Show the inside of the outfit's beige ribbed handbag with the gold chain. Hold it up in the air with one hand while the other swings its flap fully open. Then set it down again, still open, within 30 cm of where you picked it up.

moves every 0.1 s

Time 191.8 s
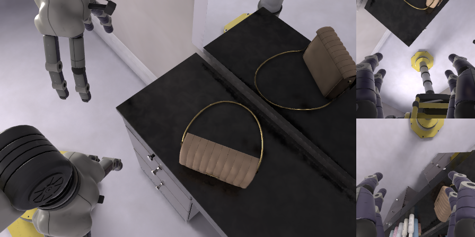C563 R449674281500600500514500599202t529383735i529616735m471616735r471384735e365584198 L436653378500600500487500401202t529617735i529383735m471383735r471617735e409591491

Rt500501500i500499500m500499500r500501500 Lt500499500i500501500m500501500r500499500
R502501499t500512500i500488500m500488500r500512500 L501502500498501500500t500488500i500512500m500512500r500488500
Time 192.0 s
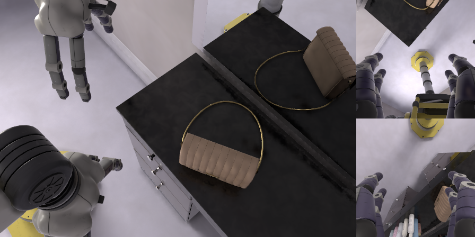C563 R449674281500600500514500599202t529385735i529615735m471615735r471385735e365584198 L436653378500600500486500401202t529615735i529385735m471385735r471615735e409591491

R505502499501499499500 L503504500495501501500
R511504497502497497500t500510499i500490499m500490499r500510499 L507508500491503501500t500490500i500511500m500511500r500489500
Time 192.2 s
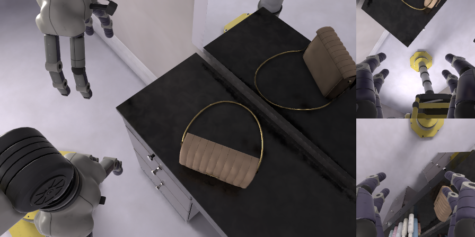C563 R449674281501600501513499599186t529394735i529606735m471606735r471394735e365584198 L436653378500600497486497401187t529606735i529394735m471394735r471606735e409593492

R518506495502496494500t500506499 L512512501486504502500t500494500i500511500m500511500r500489500
R523508494503495493500t500505500i500496500m500496500r500504500 L515515502483504502500t500495500i500511500m500511500r500489500
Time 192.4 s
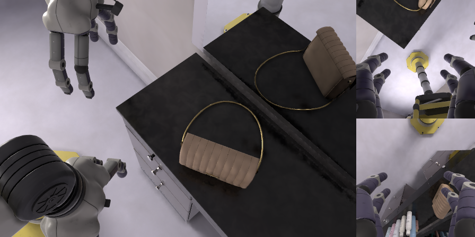C563 R454676279505600502509497600177t529399734i529602734m471602734r471398734e365586196 L439656377498599486482486403173t529601735i529402735m471402735r471598735e410598498

R527509494504494491500t500496501 L516516504481504502500t500494500i500511500m500511500r500489500
R528510493505494491500t500503502i500484502m500484502r500516502 L517517505480504501500t500493500i500504500m500504500r500496500
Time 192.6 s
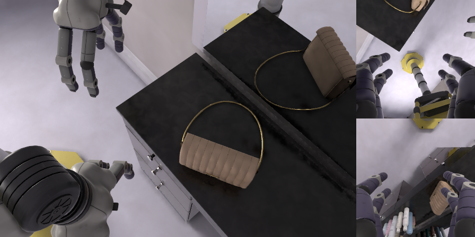C563 R460678279511599506504494600177t529397735i529600735m471600735r471401735e366588193 L443660377497596474479474406163t529597735i529409735m471408735r471592735e409606506

R528511492505494490500t500503500i500497500m500497500r500503500 L519518507480503500500t500492500i500504500m500504500r500496500e488543546
R527510493505494490500 L520519509480502498500t500492500i500503500m500503500r500496500
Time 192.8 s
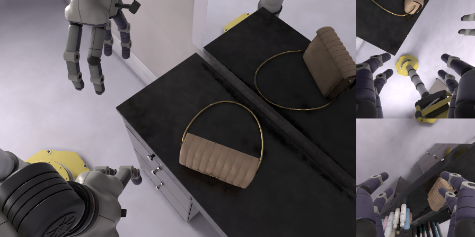C563 R465679277515599509500491600165t529401736i529592736m471592736r471408736e366592190 L446662378496593464477464409158t529593735i529409735m471409735r471591735e408615514

R526510494505494490500t500501499r500494499 L521520511481502496500t500497501i500512501m500512501r500488501
R526509494505494489500 L522522513481502495500t500498500i500502500m500502500r500498500
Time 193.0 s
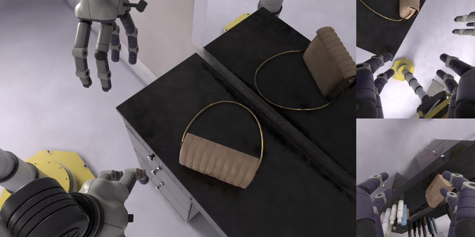C563 R471681276520597513495488599169t529402735i529597735m471597735r471403735e366595187 L450666379498588453474454415150t529589735i529414735m471413735r471586735e404623523

R526509494505494489500 L522523513481501494500t500497500i500506500m500506500r500494500
R525509494505494490500 L521525513482501492500t500486500i500517500m500517500r500482500
